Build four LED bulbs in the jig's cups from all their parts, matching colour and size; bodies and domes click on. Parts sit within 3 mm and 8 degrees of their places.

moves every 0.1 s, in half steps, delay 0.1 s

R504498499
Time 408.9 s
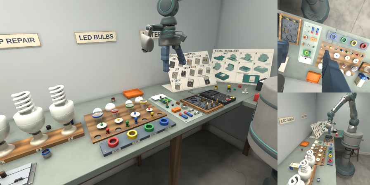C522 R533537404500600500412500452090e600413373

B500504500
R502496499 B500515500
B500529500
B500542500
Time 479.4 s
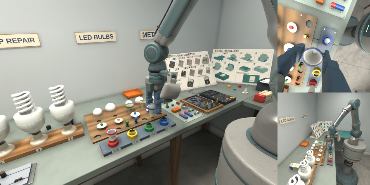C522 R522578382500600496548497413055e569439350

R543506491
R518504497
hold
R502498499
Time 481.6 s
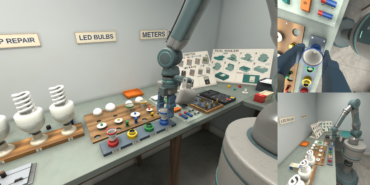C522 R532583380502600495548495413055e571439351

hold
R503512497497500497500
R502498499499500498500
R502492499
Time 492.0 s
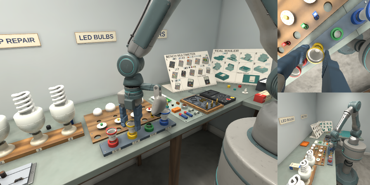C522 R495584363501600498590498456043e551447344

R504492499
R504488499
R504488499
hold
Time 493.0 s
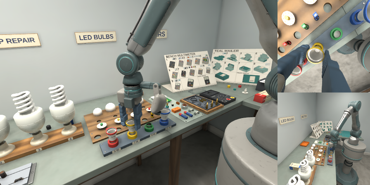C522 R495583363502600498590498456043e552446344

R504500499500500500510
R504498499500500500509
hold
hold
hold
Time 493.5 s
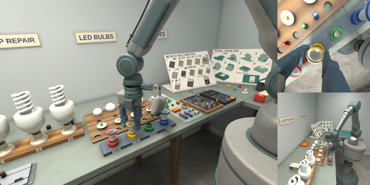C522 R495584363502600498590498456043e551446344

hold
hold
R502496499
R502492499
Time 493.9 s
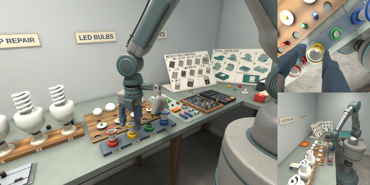C522 R496584363502600498590497456052e551446344

R502480499
R503464501
R502440512
R498426528500502500500
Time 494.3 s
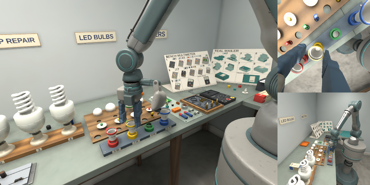C522 R496579363502600498590497456052e554445343

R496444549502514499500
R494476567503526501506
R490500583501534502500
R489514593501534502500
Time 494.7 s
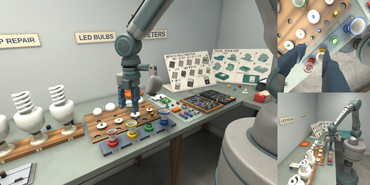C522 R494569375501600499583498445055e558443345

R491520599502534499500
R491522599503534501500
R490522595503534501500
R491522591504534501500
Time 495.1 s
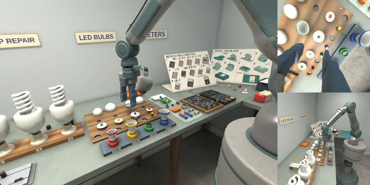C522 R491574396500600498566498425058e553449356

R492524582504530501500
R494526569503524501500
R497528545503514501500
R499526523
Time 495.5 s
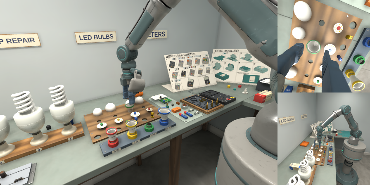C522 R488580413500600499549499413058e548457367

R500514508
R501502502501500502500
hold
hold
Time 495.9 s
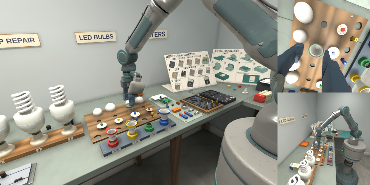C522 R488583415500600500548500412058e546459369

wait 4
R503506497
R503516495
R503528497
R502532499
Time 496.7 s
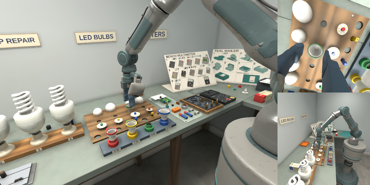C522 R488585414500600500548500412058e546460370

R502526499
R502516499
R502506499
hold
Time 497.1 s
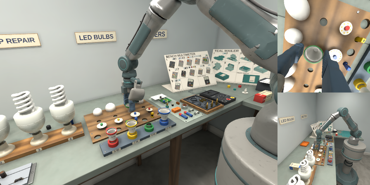C522 R488591414500600500548500412058e544463371

hold
R502496499500500500478
hold
hold
hold
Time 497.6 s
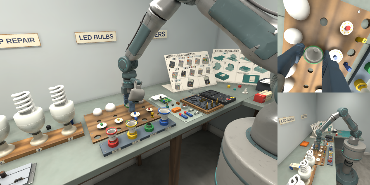C522 R488591414500600500548500412050e543463372

hold
hold
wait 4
R504484499
R505470496
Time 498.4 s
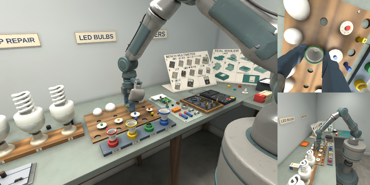C522 R488591414500600500548500412050e543463372

R515458474
R528454449
R538460427497500499500
R543474417495500497500
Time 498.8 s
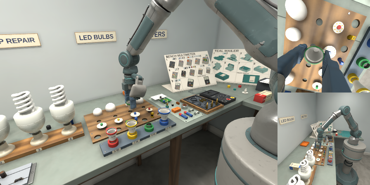C522 R491584409500600500548500412050e548457366

R545484415495500497500
R546486412495500497500
R546486412495500497500
R547488414495500497500
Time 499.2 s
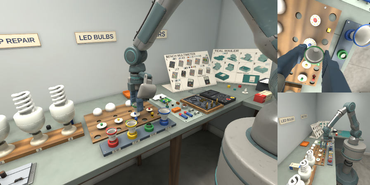C522 R500580391501600498548498412050e555448357

R545490417495500497500
R541492422
R529498445
R518504469497500499500
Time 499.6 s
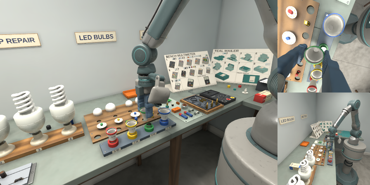C522 R510578373503600496548495413050e562442347

R508504487
hold
hold
hold
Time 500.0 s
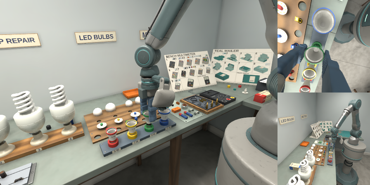C522 R512579369503600494548494413050e563441346

hold
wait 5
R502506499
R502512499
R502512499
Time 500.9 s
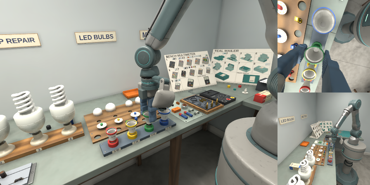C522 R512580369503600495548494413050e562441346

R502508499
R502506499
R504506499
R504510499498500501500
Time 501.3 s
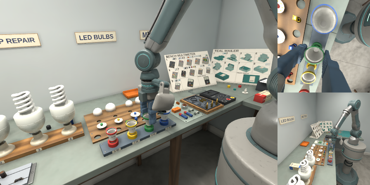C522 R512583369503600495548494413050e560442347

R504514499496500499500
R506520498
R505526496495500497500
R505526496494500495500
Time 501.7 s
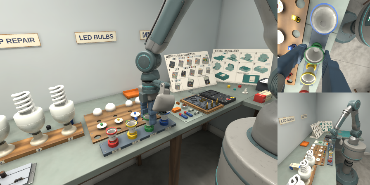C522 R512583369502600494548494413049e559443348

R505524496
R506512498497500497500
R504500499500500500500
R502492499
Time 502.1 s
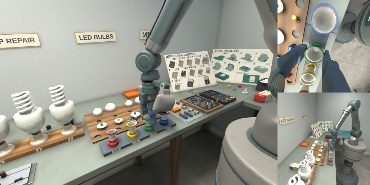C522 R512583369503600494548494413050e559443348

R502488499
R502488499
hold
hold
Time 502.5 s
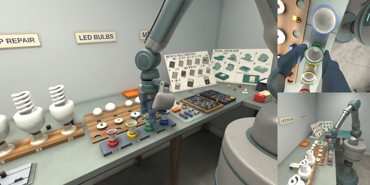C522 R512582369503600494548493413050e560442347

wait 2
R502502499
R504508499
hold
R502502499500500500510
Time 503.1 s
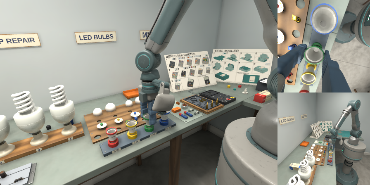C522 R512583369503600494548493413050e560443348

R502498499500500500507
hold
hold
hold
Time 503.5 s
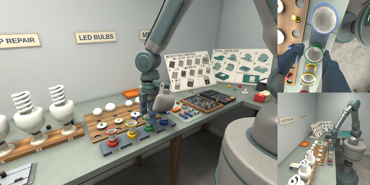C522 R512583369503600494548493413057e560443348

hold
R503492497
R503480497
R502466499
R493442504
R483428512
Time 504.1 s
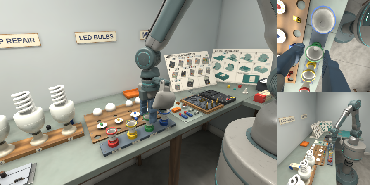C522 R512580369503600494548493413057e562441346

R456454526503500501500
R431496540505500503461
R420530546507502502500
R423546543507502502500
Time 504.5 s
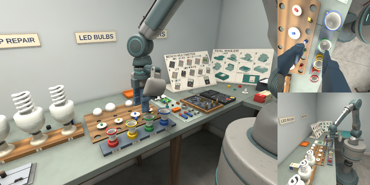C522 R502571375502600496548495413057e562441347

R432552538506500505500
R441554533504500505500
R463546522
R483534512
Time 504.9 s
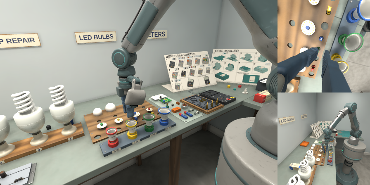C522 R487582383501600499548499412018e547452353

R495514504
R500502500503500501500
hold
hold
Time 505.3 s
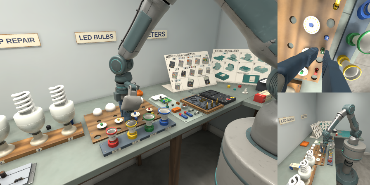C522 R484587385500600500547500412018e543455355

hold
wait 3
R503512497
R505524496
R504526499
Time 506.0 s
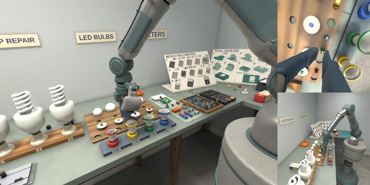C522 R484588384500600500547500412018e543455355

R503520501
R503510501
hold
hold
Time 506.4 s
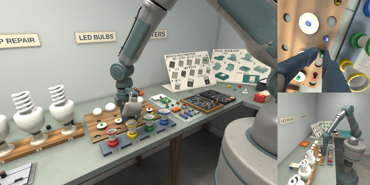C522 R484593385500600500547500412018e541458356

R501498497500500500491
hold
hold
hold
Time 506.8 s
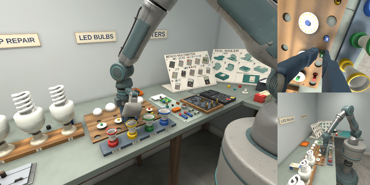C522 R484593384500600500547500412011e540458356

hold
hold
R502496499500500500497
hold
hold
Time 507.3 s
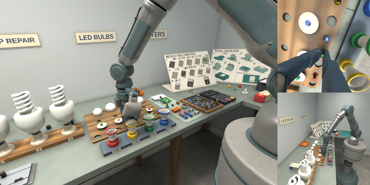C522 R484593384500600500547500412009e540458356

hold
R504482499
R506462498
R520438492
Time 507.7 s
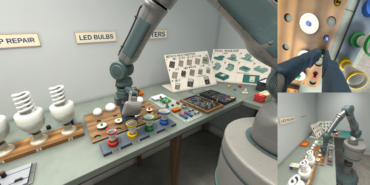C522 R484591384500600500547500412009e541457356

R539422484498500501500
R563422474
R578432469497500499500
R585446465497498499500
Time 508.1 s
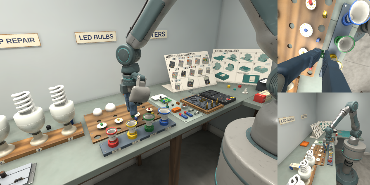C522 R494576380500600499548500412009e553447351

R582460466496498499500
R559484473
R533506485
R513510494
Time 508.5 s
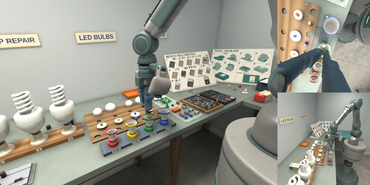C522 R509570374499600498548498413009e568439345

R506504498499500498500
R504498499499500498500
hold
hold
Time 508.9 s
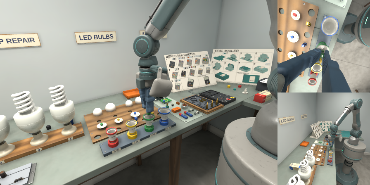C522 R509571374501600497548497413009e567439345

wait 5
R503508497497500499500
R503518497495500497500
R502524499
R502526499
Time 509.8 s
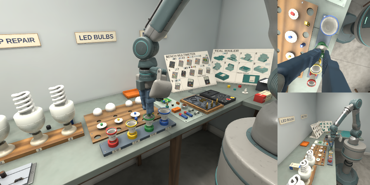C522 R510572374502600496548495413009e565440346

R504520499
R504510499
R504502499
hold
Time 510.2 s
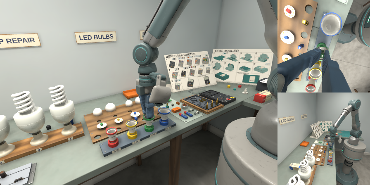C522 R510578374502600495548494413009e562442348

hold
R502498499500500500503
hold
hold
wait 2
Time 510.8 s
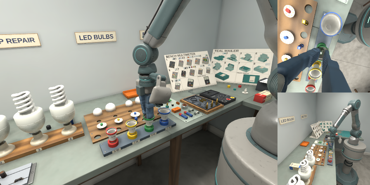C522 R510578374502600495548494413012e562442348

hold
hold
hold
hold
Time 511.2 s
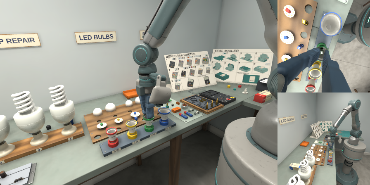C522 R510578374502600495548494413012e562442348

hold
hold
hold
R501482502
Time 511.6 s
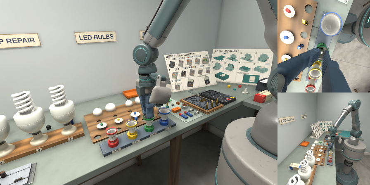C522 R510578374502600495548494413012e562442348

R493470511
R470484537503500503500
R448508562507502502506
R440534569507502502500
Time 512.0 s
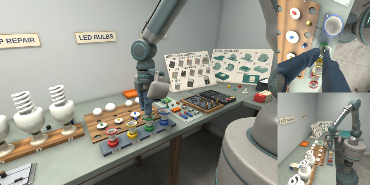C522 R506575377501600496548496413012e562442348

R446548561508502504500
R468546537
R490536514
R501518502
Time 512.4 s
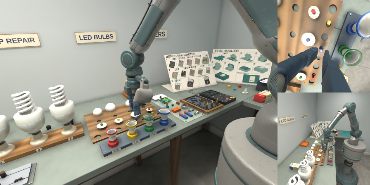C522 R495584390500600500547500412018e551450357

hold
hold
R502498499
hold
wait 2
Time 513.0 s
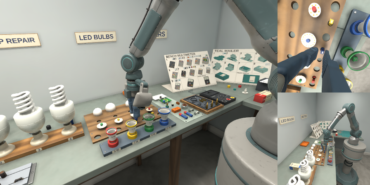C522 R495586390500600500547500412018e549452358

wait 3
R503512497
R505524496
R504526499
R503520501500500500500
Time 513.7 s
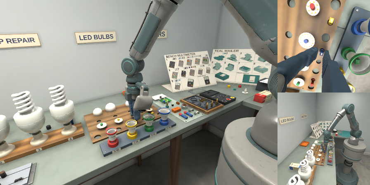C522 R495590390500600500547500412018e548453358

R502510499
hold
hold
R502498499500500500490
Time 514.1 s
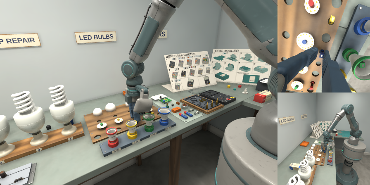C522 R495592390500600500547500412018e546454359

hold
hold
hold
hold
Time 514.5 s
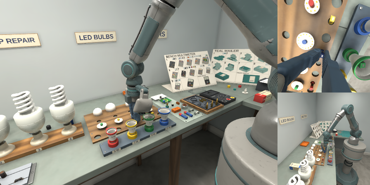C522 R495593390500600500547500412010e546455359

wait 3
R502484499
R506468498
R522448495
R539434492
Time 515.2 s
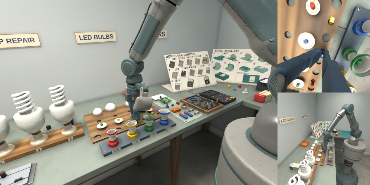C522 R495589390500600500547500412010e548453358

R560432490497500499500
R575440485497498497500
R583448485497498497500
R584454482499498496500
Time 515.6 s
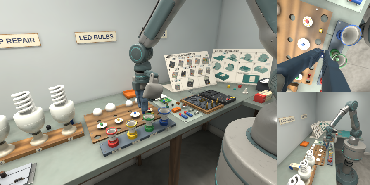C522 R507576388501600499548499412010e561443353

R584462482498500494500
R581472483496500495500
R558492490
R530508495
